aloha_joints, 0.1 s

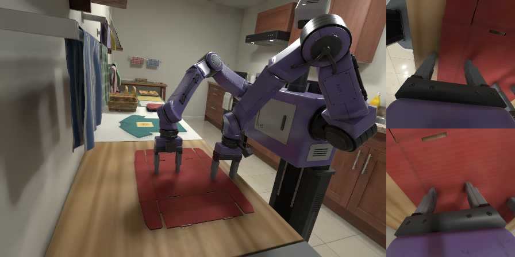R joints 124 4 36 85 -18 -56 -34, 532 -29 17, 0 13 -99, -100 -2 0, 70. L joints 142 5 44 128 -48 -43 8, 334 39 15, 7 0 -100, 100 0 7, 70. Torso joints 647. Base. Camera 690 623 393, -33 -90 -30, -94 31 11
[2.474, 0.087, 0.775, 2.240, -0.831, -0.753, 0.143, 0.74, 2.162, 0.062, 0.630, 1.480, -0.317, -0.981, -0.595, 0.74, 0.647, 0.000, 0.000, 0.000]

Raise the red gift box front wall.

[2.467, 0.088, 0.770, 2.229, -0.832, -0.755, 0.136, 0.74, 2.153, 0.061, 0.630, 1.479, -0.319, -0.973, -0.598, 0.74, 0.647, 0.000, 0.000, 0.000]
